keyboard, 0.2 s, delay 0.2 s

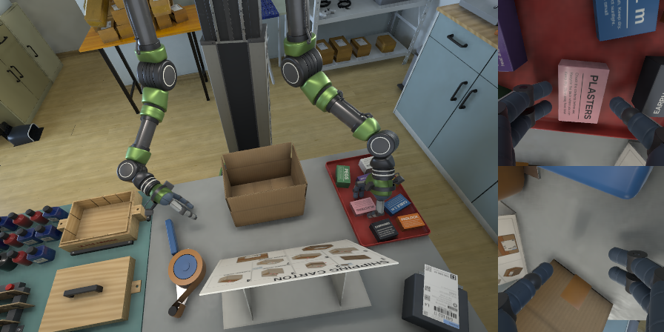R -291 773 407, 61 77 -19, -48 55 68, 60, tips 0 -40 146, 12 38 147, -12 38 146. L 311 796 415, -14 99 -3, 20 0 -98, 63, tips 0 40 145, 12 -39 147, -12 -39 147. Base. Camera 1611, -8 79 61, 99 11 0

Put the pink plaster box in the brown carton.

L> x11 thumb 0 -2 0 index 0 2 0 middle 0 2 0
